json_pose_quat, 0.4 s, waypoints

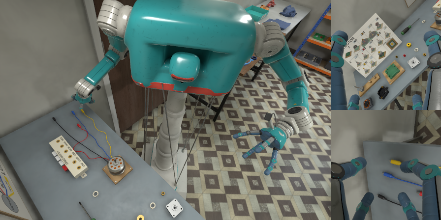R -13 -535 127, -35 -40 -85, 92 2 -39, 67, tips 0 -44 123, 36 0 124, 0 36 124, -36 0 124. L 348 256 378, 54 -75 -37, -77 -63 15, 126, tips 0 73 123, 73 0 123, 0 -73 123, -73 0 123. Base. Camera 650 -57 896, -66 1 -76, -9 99 8
{"right": {"position": [-0.013, -0.535, 0.127], "rotation": [0.007, 0.643, 0.714, -0.277], "gripper": 0.067, "thumb": [0.000, -0.044, 0.123], "index": [0.036, 0.000, 0.124], "middle": [0.000, 0.036, 0.124], "ring": [-0.036, 0.000, 0.124]}, "left": {"position": [0.348, 0.256, 0.378], "rotation": [0.294, 0.764, -0.317, 0.478], "gripper": 0.126, "thumb": [0.000, 0.073, 0.123], "index": [0.073, 0.000, 0.123], "middle": [0.000, -0.073, 0.123], "ring": [-0.073, 0.000, 0.123]}, "base": [0.000, 0.000, 0.000]}

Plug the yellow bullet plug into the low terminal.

{"right": {"position": [-0.008, -0.541, 0.113], "rotation": [0.011, 0.643, 0.716, -0.274], "gripper": 0.038, "thumb": [0.000, -0.026, 0.123], "index": [0.024, 0.000, 0.124], "middle": [0.000, 0.024, 0.124], "ring": [-0.024, 0.000, 0.124]}}
